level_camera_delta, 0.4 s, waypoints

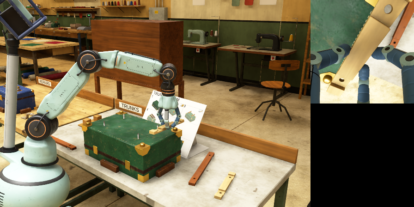R 54 540 1338, 0 100 0, 74 0 -67, 32, tips 0 -28 147, 19 13 144, -16 13 144. Base. Camera 774, 0 31 95, 100 1 0

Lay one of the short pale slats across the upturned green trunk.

R459500550500500500485t500510497i497495498m504493497 B500500500
